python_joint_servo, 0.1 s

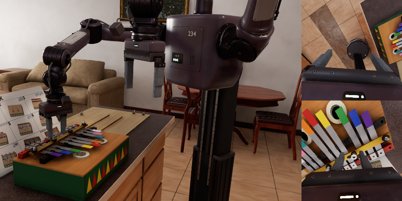R joints 94 38 -113 80 -70 7 35, 548 -237 165, 0 0 -100, 99 14 0, 42. L joints 143 31 -132 104 -71 40 153, 478 188 409, 0 0 -100, 0 -100 0, 110. Torso joints 923. Base. Camera 907 742 548, -62 -75 -24, -78 63 5
right.servo_j([1.643, 0.657, -1.971, 1.402, -1.222, 0.114, 0.618])
right.gripper.move(0.042)
left.servo_j([2.505, 0.548, -2.305, 1.819, -1.232, 0.696, 2.668])
left.gripper.move(0.110)
torso.move(0.923)
base.move(0.000, 0.000, 0.000)

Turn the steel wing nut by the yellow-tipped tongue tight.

right.servo_j([1.656, 0.728, -1.992, 1.418, -1.214, 0.117, 0.501])
left.servo_j([2.506, 0.549, -2.304, 1.821, -1.233, 0.696, 2.669])
base.move(0.000, 0.000, -0.001)
